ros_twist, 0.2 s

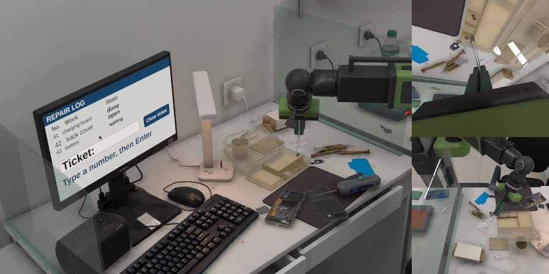R 345 -569 101, -40 -34 -85, 64 -77 1, 4. Camera 1571 524 1010, -54 -68 -49, -76 65 -5

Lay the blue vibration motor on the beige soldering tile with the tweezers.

twist: {linear: {x: -0.092, y: -0.031, z: -0.012}, angular: {x: 0.04, y: -0.09, z: -0.42}}
gripper: {position: 0.005}
